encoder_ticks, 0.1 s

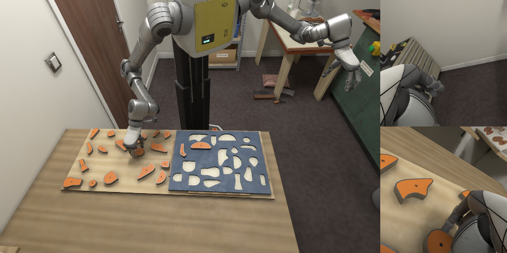R joints -37 24 8 125 -4 -68 59, 256 -545 913, 0 0 -100, 57 -82 0, 29, tips 13 18 134, 17 78 135, 7 47 77, -11 44 68. L joints 23 54 -17 129 40 -91 46, 582 340 1162, 0 0 -100, -100 0 0, 104, tips 9 10 133, 25 -112 135, 6 -113 135, -11 -113 131. Torso joints 915. Base. Camera 892 -568 1737, -58 30 -75, 51 86 -6
1624,2325,2134,3473,2008,1275,2722,29,13,18,134,17,78,135,7,47,77,-11,44,68,2308,2661,1858,3510,2504,1012,2566,104,9,10,133,25,-112,135,6,-113,135,-11,-113,131,915,0,0,2048

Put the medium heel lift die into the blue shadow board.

1623,2329,2139,3486,2014,1262,2720,14,14,30,132,18,69,133,7,47,74,-11,44,65,2307,2661,1858,3510,2504,1012,2566,104,9,10,133,25,-112,135,6,-113,135,-11,-113,131,915,0,0,2048
